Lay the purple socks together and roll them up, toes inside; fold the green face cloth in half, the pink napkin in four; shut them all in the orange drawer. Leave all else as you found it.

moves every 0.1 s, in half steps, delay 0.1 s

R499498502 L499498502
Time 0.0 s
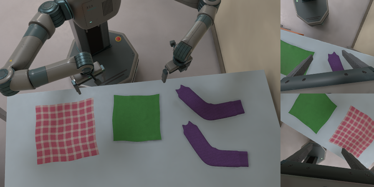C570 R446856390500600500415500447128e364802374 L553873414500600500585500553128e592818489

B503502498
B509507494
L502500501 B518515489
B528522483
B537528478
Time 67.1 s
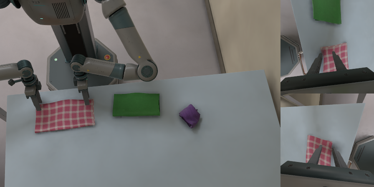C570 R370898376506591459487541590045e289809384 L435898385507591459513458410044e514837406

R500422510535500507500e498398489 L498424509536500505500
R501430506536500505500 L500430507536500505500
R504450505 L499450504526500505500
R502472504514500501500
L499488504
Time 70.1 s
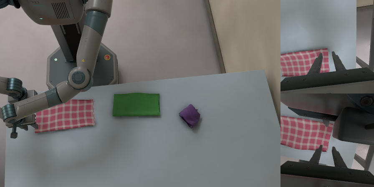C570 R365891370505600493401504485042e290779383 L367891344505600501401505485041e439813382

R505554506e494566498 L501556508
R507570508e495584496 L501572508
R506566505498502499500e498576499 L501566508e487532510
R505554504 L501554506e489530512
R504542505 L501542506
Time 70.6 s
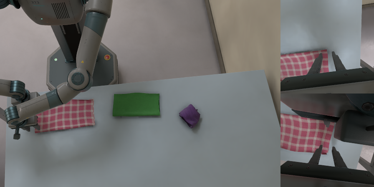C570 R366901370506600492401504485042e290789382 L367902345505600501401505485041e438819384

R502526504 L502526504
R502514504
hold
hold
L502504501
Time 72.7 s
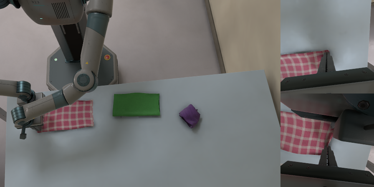C570 R372905371506599491401504485003e295795380 L372905346503600501401503485002e444822384

R525434507494500511500 L529430505497502510495
R524434508494500511500e539454485 L531430506497502510500
R522442507496500509500e537456488 L525438507498500509500e548470489
R515460504e524466491 L518456503501500506500
hold
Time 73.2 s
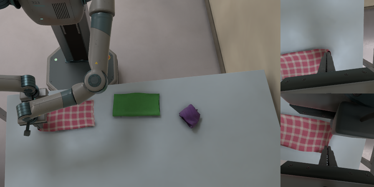C570 R376894372499599488401498485003e301787377 L377893346497600499401497486002e456817381

hold
hold
hold
R502498504
hold
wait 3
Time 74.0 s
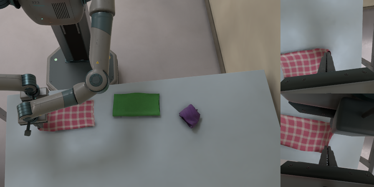C570 R376892372499599488401497485003e303785377 L378892346497600500401497486002e457815380

R503500502
L503498500
hold
hold
L502498501
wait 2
R522482507499502504500 L524482505499500504500
R547466511500502507500 L548464509497500508500
R575448514499502512500 L578446514496500512500
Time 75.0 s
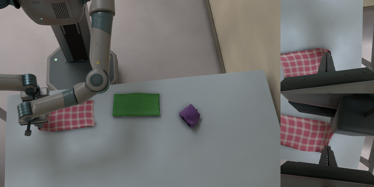C570 R378891372498599487401496486003e304785376 L379891346496600500401496486002e458815380

R594440516498502516500 L598436517496500515500
R607442518497502518500 L611442519498500516500
R613456520497502518500e657472481 L619454522499498517500
R617478521498502516500 L623476523499500517500
R620500521499502514500 L626498523498500516500
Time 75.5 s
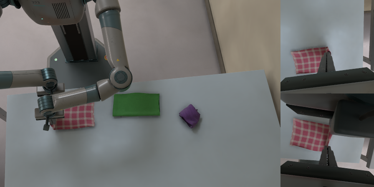C570 R397882375487598486402486487003e327778371 L398881349486599497402486486002e483812383

R620520521498502513500 L624522522499500514500e638520560
R615536520498502513500 L621538522499500512500
R607544518497502510500 L613548520499500512500
R595550517498502509500 L601552519499500512500
R578548514497500508500 L584552516498500509500
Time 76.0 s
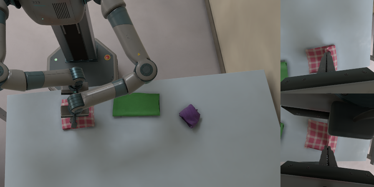C570 R420887378478596486404476489003e358783372 L422886353477597496404476486002e511816394

R562548512498500506500 L566550512500500507500
R551548509498500506500 L550550510500500507500
R544550508498500506500 L544552508
R540548507 L540552507498500506500
R534544508498500503500e545552519 L537546508498500506500
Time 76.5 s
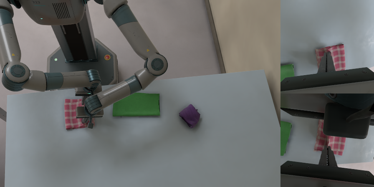C570 R432897380473595485405471490003e375792376 L435897355471596496405471486002e523822404

R524528505498500503500e523548513 L525532507
R512512504499500502517e508540506 L515514504499500502518
R505500504e499522502 L503500502
R500492503500502500529e497512500 L500492503500498500524
R505478504e500496500 L503476502
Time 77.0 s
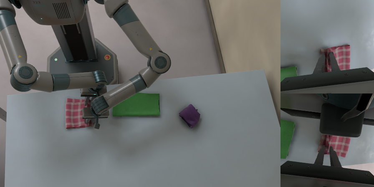C570 R436901381471594484405469490035e380800378 L439902356469595495406469486034e527825409

R510462507500500497503 L509462504501500498504
R511442506500498490500 L512440504502502491500
R509426504502496484500 L512426504502502484500
R507422500503498480500 L509422502503500477500
R504430498504498478500 L505430504503500477500e478444463
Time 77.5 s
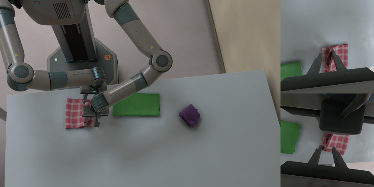C570 R438892381476596485404474489043e378796377 L441892356473596496405473486044e528820408

R503452500 L502452504503500482500e479462471
Le488476483
hold
hold
hold
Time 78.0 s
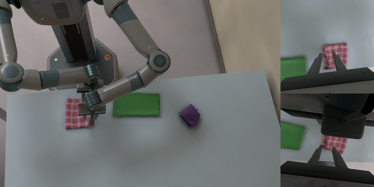C570 R439885381484598486402482488043e371790374 L442885356482598497403482486044e525813403

hold
hold
hold
R494498501 L494498501
hold
hold
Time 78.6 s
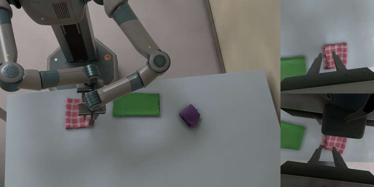C570 R439885381484598486402482488043e371790374 L442885356482598497403482486044e525813403

R496498502 L496498502
hold
hold
B499501500
B497506499
B492514498
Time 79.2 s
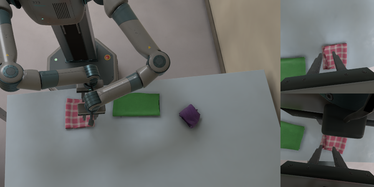C570 R438885381484598486402482488043e371790374 L442885356483598497403482486044e525813403

B487523497
L504496505 B482531496
B478538494
B474545493
B470551492
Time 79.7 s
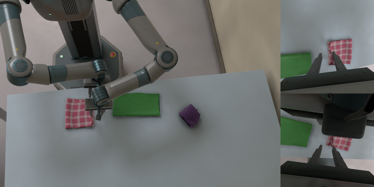C570 R449885388484598486402482490043e382790383 L452885364483598498402482487044e536813409

B468556492
B466559491
B465561491
B464562491
B465562491
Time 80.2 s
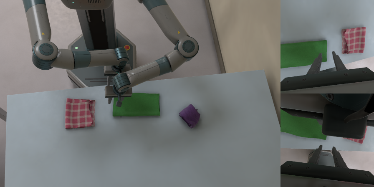C570 R474885405483598487402482493043e406790402 L476885381482598498402482490044e561813424

B466560491
B467557492
B469552493
B473547493
B477541494
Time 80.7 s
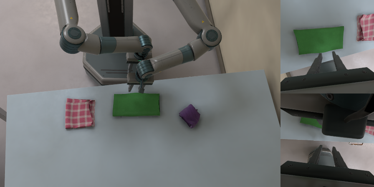C570 R501885422483598487402482496043e432790421 L502885398482598499402482493044e588813438

B481533495
B485525496
B490516498
B495508499
hold
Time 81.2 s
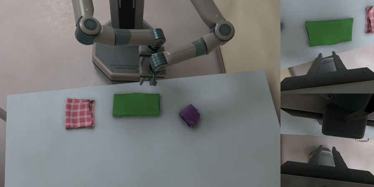C570 R515885431482598487402482497043e446790431 L516885406482598499402482495044e602813445

hold
hold
hold
hold
hold
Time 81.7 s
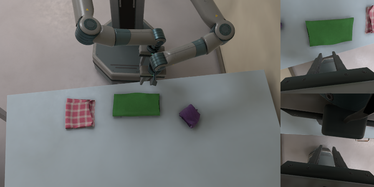C570 R515885431483598488402482497043e447790431 L516885406482598499402482495044e603813445

hold
hold
R477502500497508498500
R453508499494516495500
R414516497490532490500
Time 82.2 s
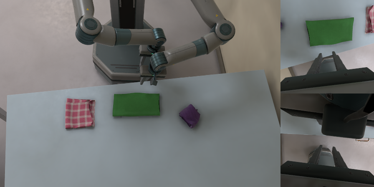C570 R514885431483598487402482498043e447790431 L516885406482598499402482495044e603813445

R381524495487544488500
R352532493485554484500
R338534492485558481500
R333536491483562479500
R330534492484562478497
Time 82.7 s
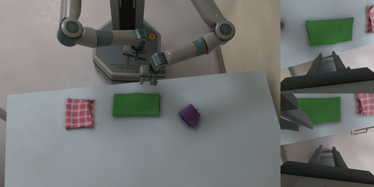C570 R492890430487598483404492527043e423792429 L516885406482598499402482495044e603813445

R330536492484562478500
R329536493485562476500
R329536493485564476500e308538575
R329536493487564475500e311538593
R330536492487562475500e318532608
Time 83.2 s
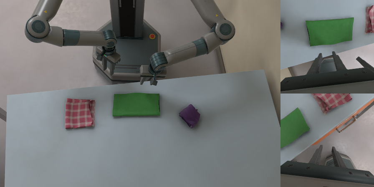C570 R459897427494597477424511565040e385799437 L516885406482598499402482495044e603813445

R330536492488562473497
R330536492489562474500
R332536493491560473500
R345532493492556474500e374514640
R363528492493548477500e401506623
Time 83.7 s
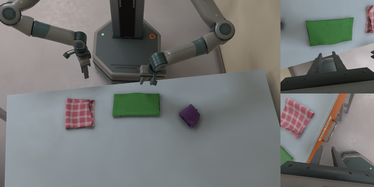C570 R426905425500596470462527588037e350806462 L516885407482598499402482495044e603813445

R398520495493536482500e434500590
R430512497496524489500
R464506501498514493500
hold
hold
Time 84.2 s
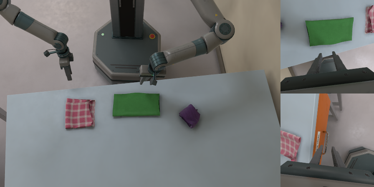C570 R405909424504594466488534593037e335806481 L515885407482598499402482495044e603813445

R499498502
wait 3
R502498501
R504498501
R506498499
hold
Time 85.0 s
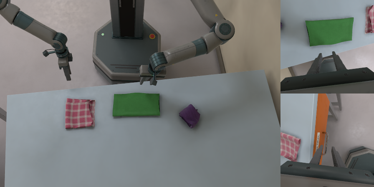C570 R405909424504594466489534593037e335806481 L515885406482598499402482495044e603813445

hold
hold
R502520494
R502546484500500500497
R502574471
